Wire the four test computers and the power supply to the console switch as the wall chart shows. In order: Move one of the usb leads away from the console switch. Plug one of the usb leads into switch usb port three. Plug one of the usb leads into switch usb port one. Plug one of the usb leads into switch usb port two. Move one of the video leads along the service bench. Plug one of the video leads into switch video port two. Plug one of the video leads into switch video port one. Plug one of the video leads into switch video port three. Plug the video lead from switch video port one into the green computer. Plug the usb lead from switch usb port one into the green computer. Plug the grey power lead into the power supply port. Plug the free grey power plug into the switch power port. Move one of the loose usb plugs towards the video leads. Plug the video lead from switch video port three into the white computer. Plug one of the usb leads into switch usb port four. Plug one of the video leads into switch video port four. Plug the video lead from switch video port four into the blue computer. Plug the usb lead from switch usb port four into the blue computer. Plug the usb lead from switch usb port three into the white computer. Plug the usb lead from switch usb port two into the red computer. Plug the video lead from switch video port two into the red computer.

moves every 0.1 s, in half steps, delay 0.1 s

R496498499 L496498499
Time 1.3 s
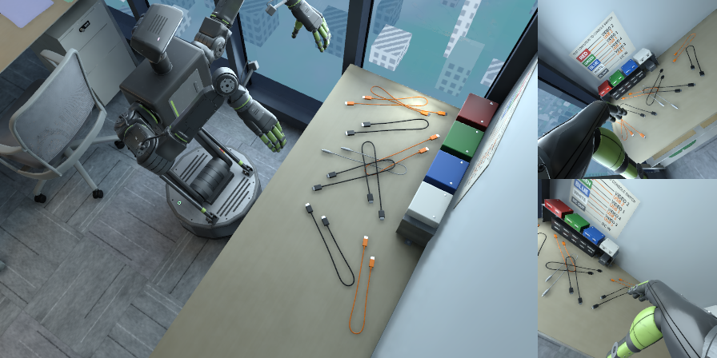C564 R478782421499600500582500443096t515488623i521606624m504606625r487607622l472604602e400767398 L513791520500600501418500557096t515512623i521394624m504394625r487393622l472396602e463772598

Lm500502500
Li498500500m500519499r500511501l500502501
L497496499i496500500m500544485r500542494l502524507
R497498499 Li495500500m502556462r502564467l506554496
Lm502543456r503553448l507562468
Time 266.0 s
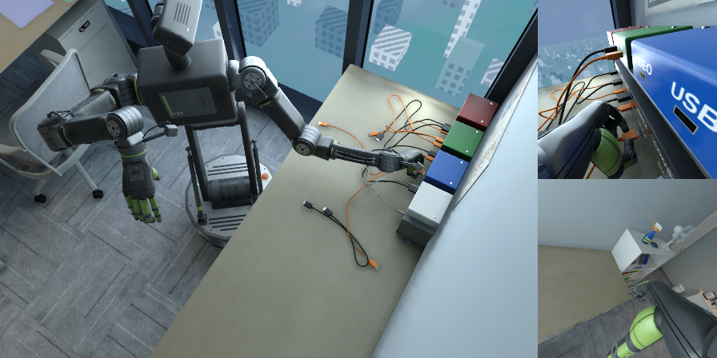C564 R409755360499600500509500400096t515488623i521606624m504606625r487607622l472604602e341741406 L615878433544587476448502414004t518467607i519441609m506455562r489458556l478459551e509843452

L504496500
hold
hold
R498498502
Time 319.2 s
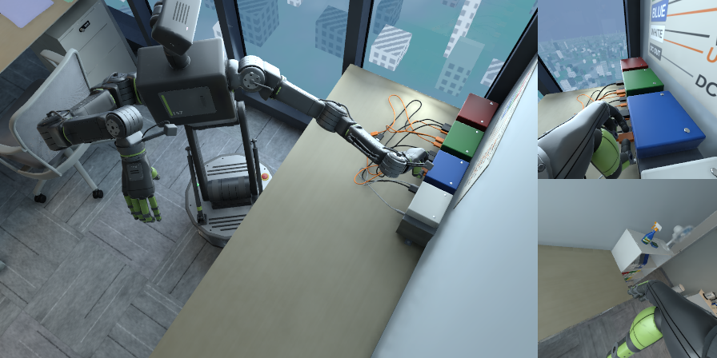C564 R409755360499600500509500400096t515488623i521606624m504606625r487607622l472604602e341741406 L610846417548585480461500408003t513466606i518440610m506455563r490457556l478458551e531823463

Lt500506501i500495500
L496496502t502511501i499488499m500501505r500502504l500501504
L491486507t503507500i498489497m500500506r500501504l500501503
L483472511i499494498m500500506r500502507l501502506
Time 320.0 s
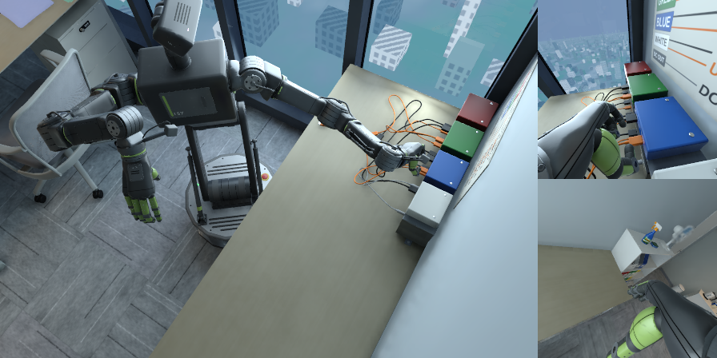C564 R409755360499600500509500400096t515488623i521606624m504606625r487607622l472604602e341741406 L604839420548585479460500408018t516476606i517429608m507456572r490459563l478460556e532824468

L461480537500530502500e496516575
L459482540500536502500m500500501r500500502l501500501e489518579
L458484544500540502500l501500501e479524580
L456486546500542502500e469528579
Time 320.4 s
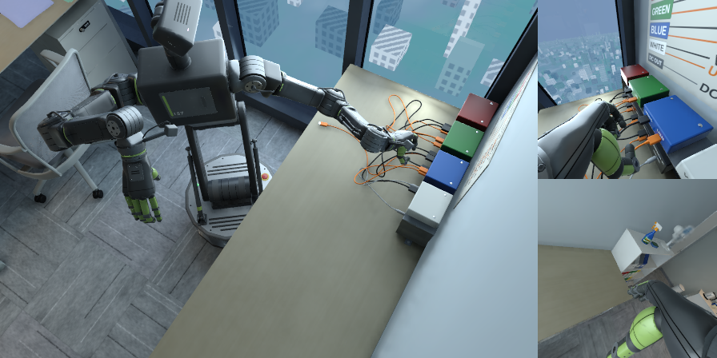C564 R409755360499600500509500400096t515488623i521606624m504606625r487607622l472604602e341741406 L595834428542585470442500419017t517476606i517430608m506457574r490459565l478460558e531828484

L454488548500546500500l500501501e460530578
L454488550500550500500e454530576
L452490554500554502500e448528577
L452490554500556502500e442524573
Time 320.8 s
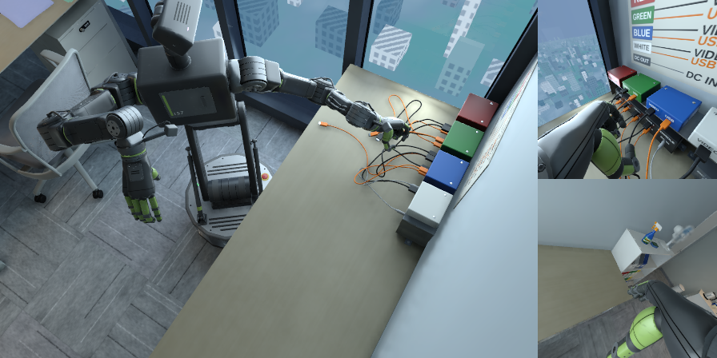C564 R409755360499600500509500400096t515488623i521606624m504606625r487607622l472604602e341741406 L585832437529586457418500443017t517476606i517430608m506457574r490459566l478461559e522835501

L452494554500556500500e439520567
L454500552500552500500e441516563
L454506548500550500500
L458506546500550500500
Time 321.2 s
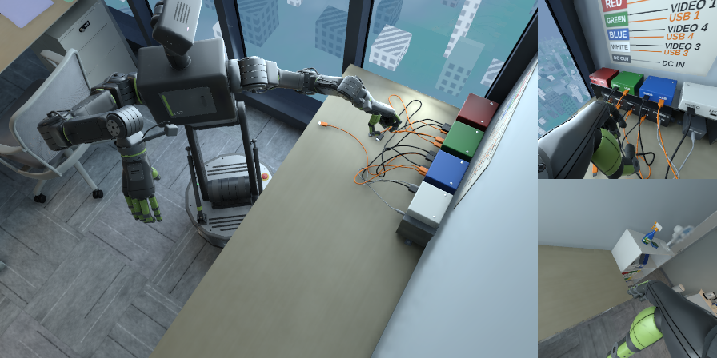C564 R409755360499600500509500400096t515488623i521606624m504606625r487607622l472604602e341741406 L575832448510586450402500481017t517476606i517430608m506457574r490459566l478461560e510839516

L460512546500548500500
L458518546500548500500
L456522546500550502500
L454526548500552502500
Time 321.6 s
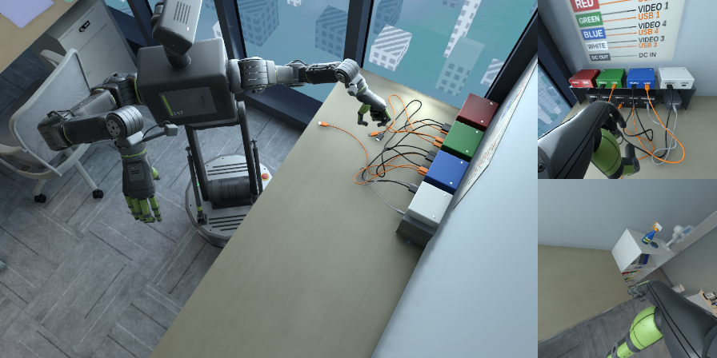C564 R409755360499600500509500400096t515488623i521606624m504606625r487607622l472604602e341741406 L565835458492586450401501517017t517476606i517430608m506457574r490459566l478461560e499840526

L454532550498556500500
L452540552498558500500
L450548552500560500500
L448556553502560500500
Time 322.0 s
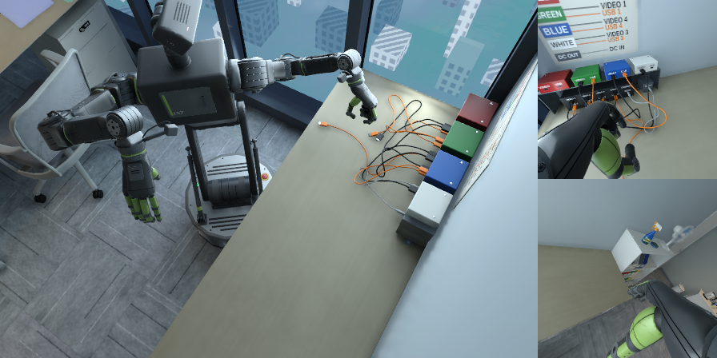C564 R409755360499600500509500400096t515488623i521606624m504606625r487607622l472604602e341741406 L555843469472586457417500555017t517476606i517430608m506457574r490459566l478461560e490838533

L446562555500562500500
L445570557500566500500
L446576555502566500500
L444584555502564500500
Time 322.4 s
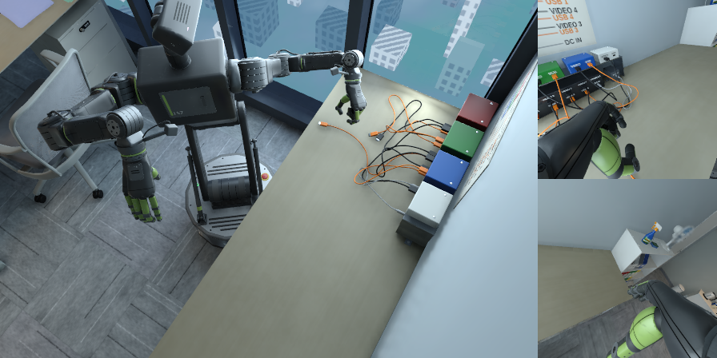C564 R409755360499600500509500400096t515488623i521606624m504606625r487607622l472604602e341741406 L543856481457586474450501586017t517476606i517430608m506457574r490459566l478461560e486837536

L452586548500556500500
L459584542500548500500
L474562526502530498500
L487538511502514498500
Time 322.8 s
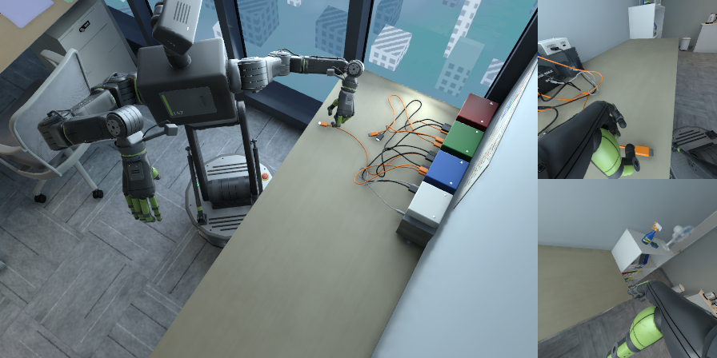C564 R409755360499600500509500400096t515488623i521606624m504606625r487607622l472604602e341741406 L533875492450586494489501599017t517476606i517430608m506457574r490459566l478461560e486836537

L496518502
L498506500
hold
L498498500500500500500
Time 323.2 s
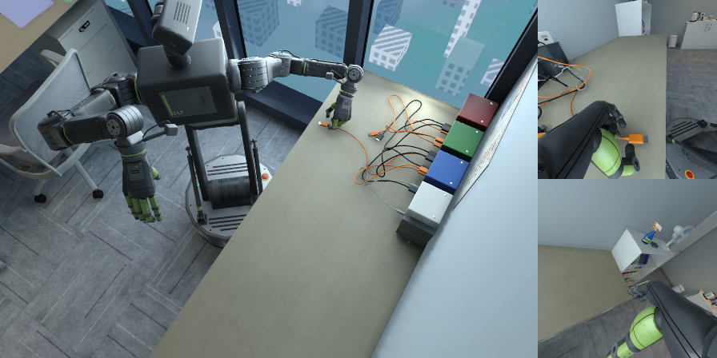C564 R409755360499600500509500400096t515488623i521606624m504606625r487607622l472604602e341741406 L532881494450587498496500600017t517476606i517430608m506457574r490459566l478461560e486837536

hold
L500498498
hold
L498498500
L498498500500502500500
L498496498500510500500
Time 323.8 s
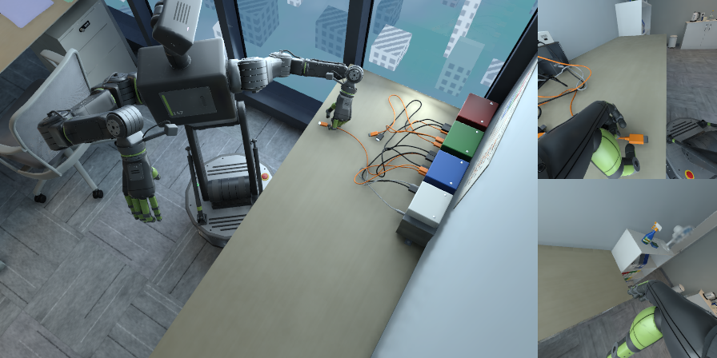C564 R409755360499600500509500400096t515488623i521606624m504606625r487607622l472604602e341741406 L532881494450587498496500600017t517476606i517430608m506457574r490459566l478461560e486837536

L498496496500522500500e524486502
L498494494500536500500e543472506
L496494494500546500500
L496494494500538500500
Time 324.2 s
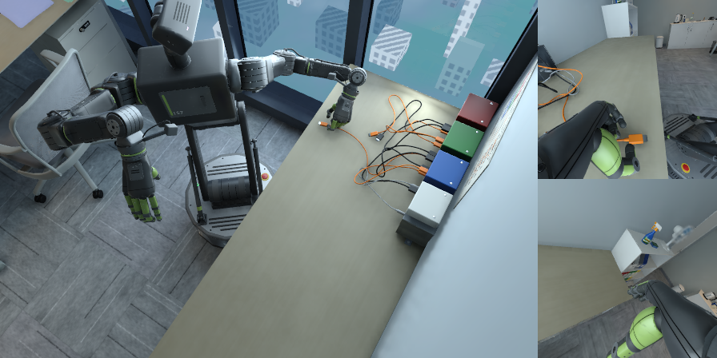C564 R409755360499600500509500400096t515488623i521606624m504606625r487607622l472604602e341741406 L531881493450587506512500599017t517476606i517430608m506457574r490459566l478461560e491834537

L496496496500524500500
L496496498500512500500e516490501
L498498500500506500500
L498498500
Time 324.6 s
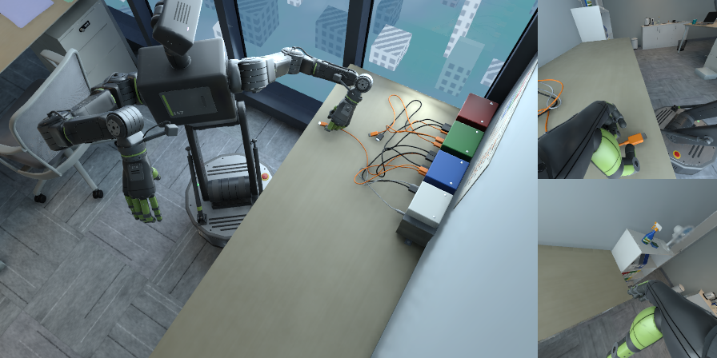C564 R409755360499600500509500400096t515488623i521606624m504606625r487607622l472604602e341741406 L531880493453587516532500595017t517476606i517430608m506457574r490459566l478461560e497831536

hold
hold
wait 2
L500498498
hold
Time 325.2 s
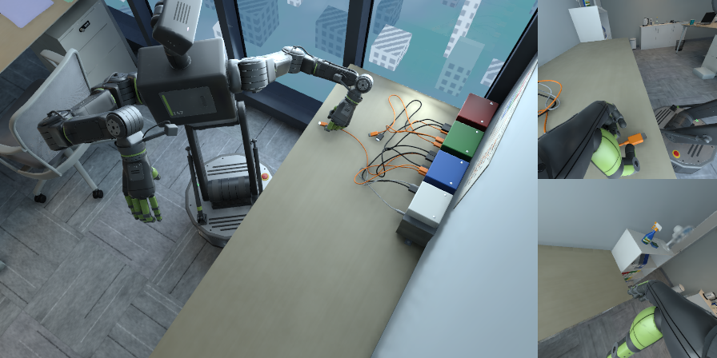C564 R409755360499600500509500400096t515488623i521606624m504606625r487607622l472604602e341741406 L531880493453587516533500594017t517476606i517430608m506457574r490459566l478461560e498831536

hold
hold
L488508505502500500500
L481516508
L485516507
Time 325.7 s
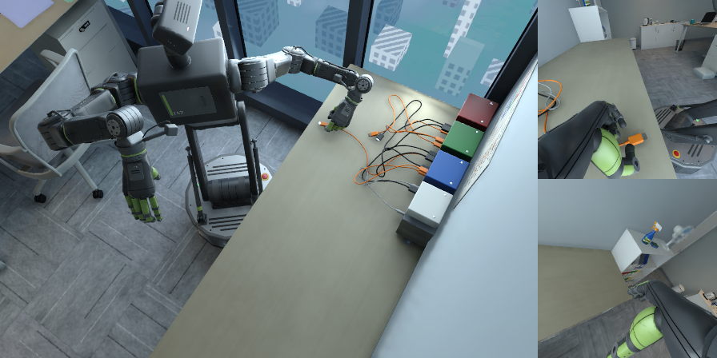C564 R409755360499600500509500400096t515488623i521606624m504606625r487607622l472604602e341741406 L531881493453587517533500594017t517476606i517430608m506457574r490459566l478461560e497831536

L492514505
L496514500
L498514500
L498512500
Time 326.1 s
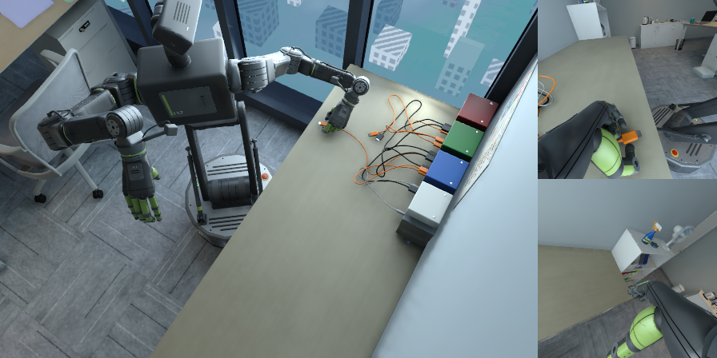C564 R409755360499600500509500400096t515488623i521606624m504606625r487607622l472604602e341741406 L529885494453586517533500595017t517476606i517430608m506457574r490459566l478461560e496832536

L498508500
hold
Li500500501
hold
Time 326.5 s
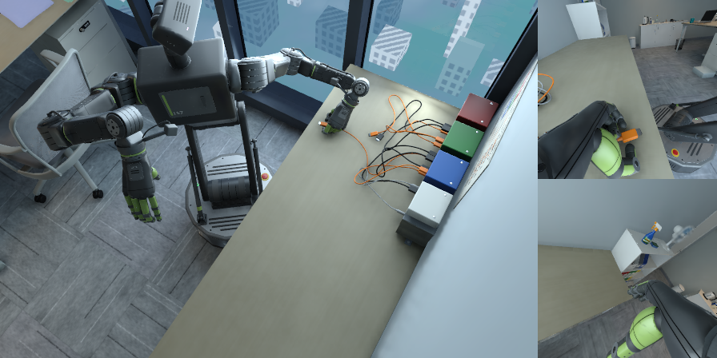C564 R409755360499600500509500400096t515488623i521606624m504606625r487607622l472604602e341741406 L529886494453587517533500594017t517476606i517431607m506457574r490459566l478461560e496832536

hold
L498498502t500495500i500504501
L498496502500502500500
Li500505500
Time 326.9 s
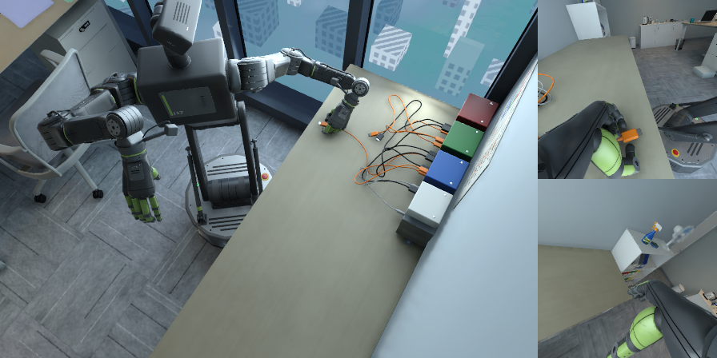C564 R409755360499600500509500400096t515488623i521606624m504606625r487607622l472604602e341741406 L529886494453587516533500594016t517475606i517431607m506457574r490459566l478461560e496832536

Lt500498500i500505500
Li500505500
Lt500503500i501505500
Li501505500
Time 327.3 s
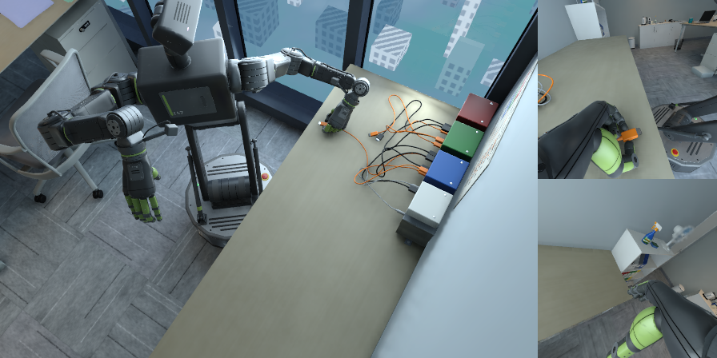C564 R409755360499600500509500400096t515488623i521606624m504606625r487607622l472604602e341741406 L529886494453587517534500594008t517471606i518437608m507457574r490459566l478461560e496832536

Li501505500
Li500505500
Li500505500
Li501505500
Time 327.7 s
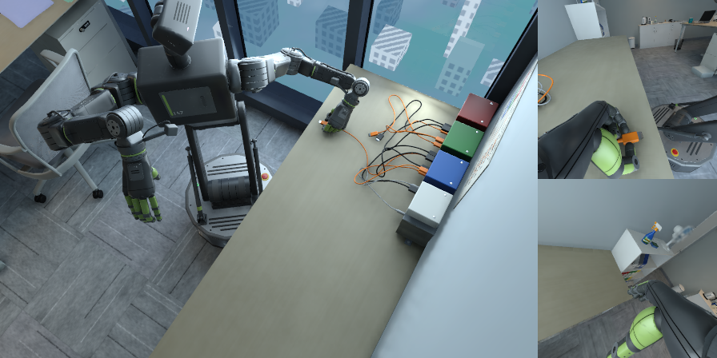C564 R409755360499600500509500400096t515488623i521606624m504606625r487607622l472604602e341741406 L529886494453587517534500594009t517474606i519443608m507457574r490459566l478461560e496832536

Lt500499500i500501499
Lt500496499i500502498m500500499r500500499l501500499
Lt500494498i500504497m500500497r500500497l501500497
Lt500494498i501505497
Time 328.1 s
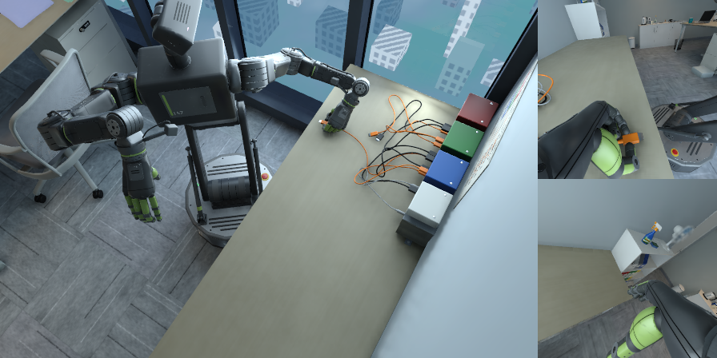C564 R409755360499600500509500400096t515488623i521606624m504606625r487607622l472604602e341741406 L529886494453587517534500594007t517473606i519445608m507457574r490459566l478461559e496832536

Li501506496m500500497r500500497
L498498500m500500497r500500497l501499497
Lt500497498m500500497
Lm500500497r500500497
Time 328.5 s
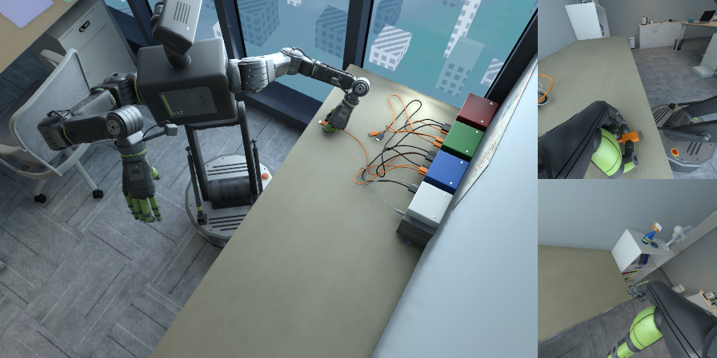C564 R409755360499600500509500400096t515488623i521606624m504606625r487607622l472604602e341741406 L529886494453587517534500594005t518470607i518443609m507457571r490460562l479461556e496832536

L498496500t500496497i502510494m500500497r500499497l500500498
L498480500t500490494i503515490m500500497
L500462496500496500500t500485492i504518487m500500497r500499497l500499498
L508448477500478500500i504519487m500500497
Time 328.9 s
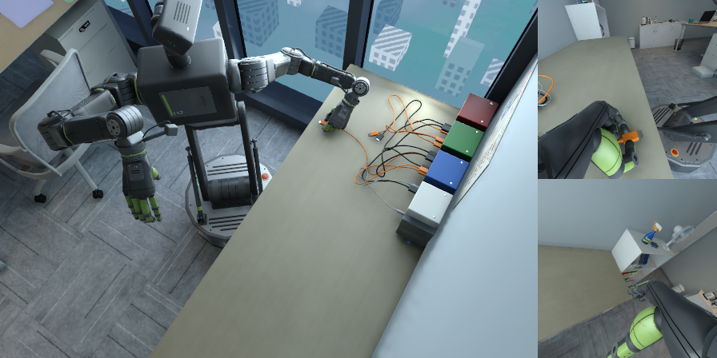C564 R409755360499600500509500400096t515488623i521606624m504606625r487607622l472604602e341741406 L529885494453587517534500594005t518470607i518443609m507457567r490459559l479460553e496832536

L518444454500458500500t500486491i504519486m500499498r500499498
L525450440500444500500m500499498l500499499
L528460433500438500500r500499499
L530466431500434498500
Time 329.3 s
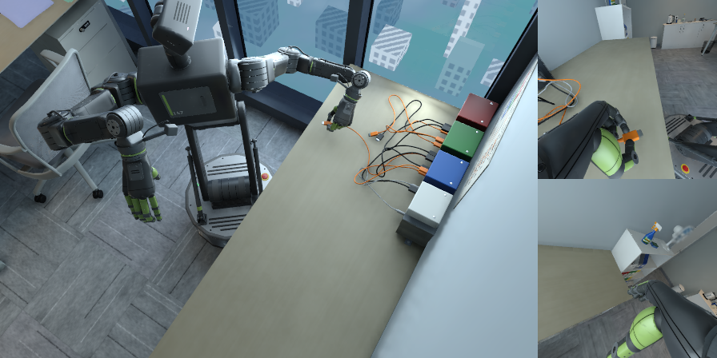C564 R409755360499600500509500400096t515488623i521606624m504606625r487607622l472604602e341741406 L532874485450587504507500600005t519469607i518443609m507456564r490458557l479459552e493832537

L528470431500434498500
L528470429500432498500
L528472431500434500500
L528472431498434500500
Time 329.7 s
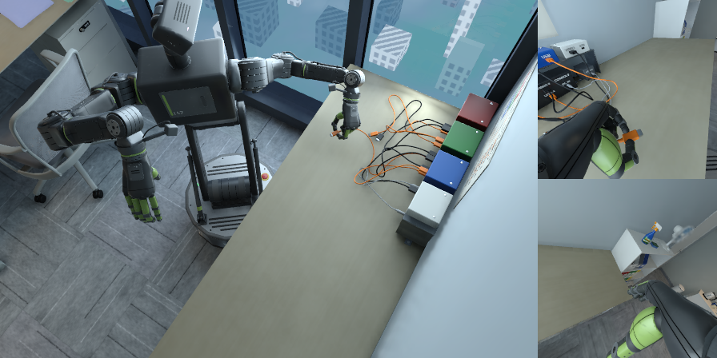C564 R409755360499600500509500400096t515488623i521606624m504606625r487607622l472604602e341741406 L539867469454587480459499591005t519469607i518443609m507456563r490458557l478458551e487838534

L526474434500436498500
L523476438500442498500
L521478442500448498500
L520480448500452498500
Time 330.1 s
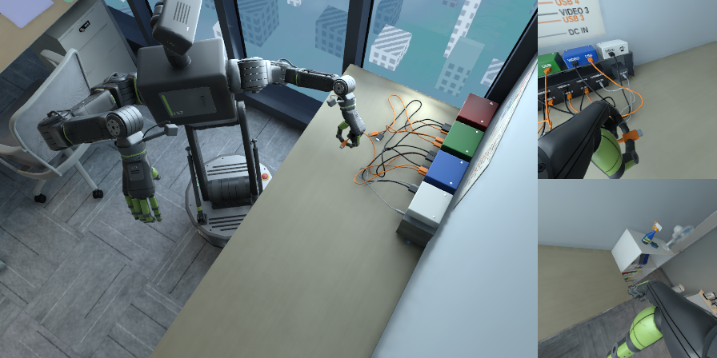C564 R409755360499600500509500400096t515488623i521606624m504606625r487607622l472604602e341741406 L546862454468587462423499563005t519469608i518443609m507456563r490458557l478458551e484843530

L518480454500456500500
L516480456500458500500
L514482457500460498500
L514482457500460498500
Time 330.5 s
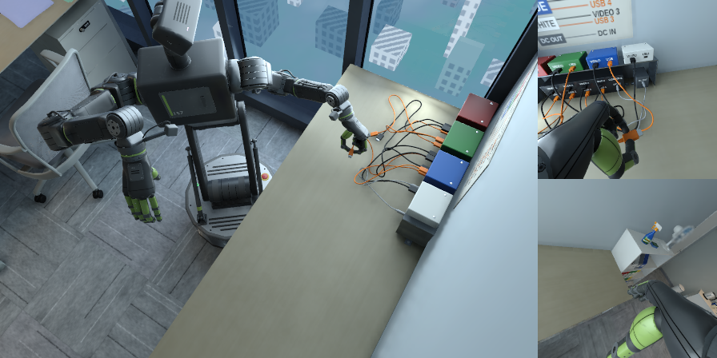C564 R409755360499600500509500400096t515488623i521606624m504606625r487607622l472604602e341741406 L551858443482587453406499534005t519469608i518443609m507456563r490458557l478458551e485849521

L513482459502462500500
L515482459502462500500t498486490m500499500
L515482459502462498500
L515482459502460498500
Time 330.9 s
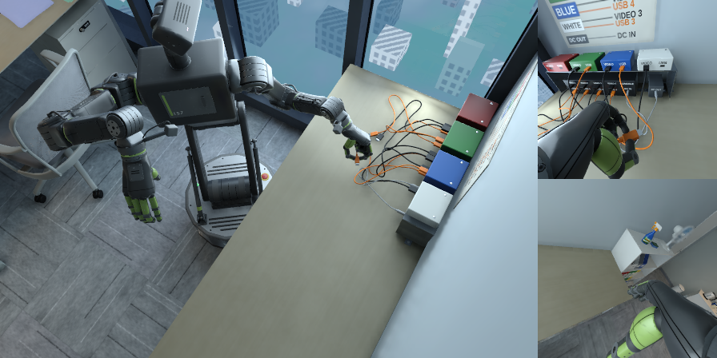C564 R409755360499600500509500400096t515488623i521606624m504606625r487607622l472604602e341741406 L555854434497587450400500506005t519469608i518443609m507455563r490458557l478458551e488854508

L515482459500460500500
L516482456500460500500
L516480454502458498500
L518478450502454498500
